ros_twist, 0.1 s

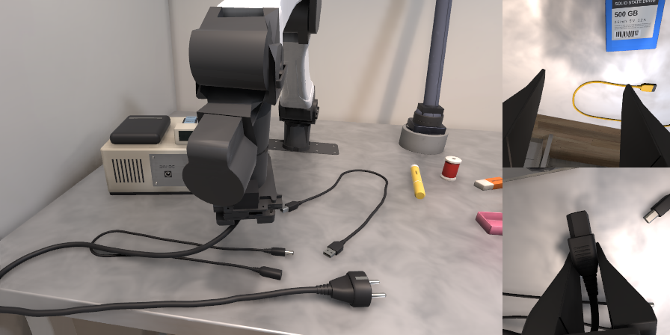R 389 -370 44, -32 -5 -94, -24 97 3, 19. L 396 296 112, 4 -4 -100, -2 100 -4, 75. Camera 818 -289 301, -89 -14 -43, -16 99 2

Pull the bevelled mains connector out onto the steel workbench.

right_twist: {linear: {x: 0.006, y: 0.004, z: -0.003}, angular: {x: 0.02, y: -0.03, z: -0.01}}
right_gripper: {position: 0.009}
left_twist: {linear: {x: 0.000, y: 0.000, z: 0.000}, angular: {x: 0.00, y: 0.00, z: 0.00}}
left_gripper: {position: 0.075}
